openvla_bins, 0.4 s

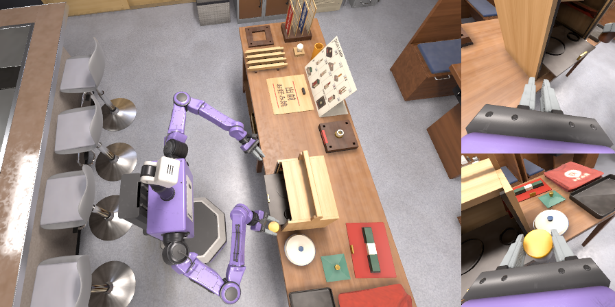R 217 364 1378, 84 40 37, -26 89 -38, 52. L 170 19 1563, 66 71 24, -65 70 -28, 16. Base. Camera 1602, -4 -41 -91

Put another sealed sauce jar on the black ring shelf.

139 76 146 129 129 130 109 128 128 128 128 128 128 42 128 128 128
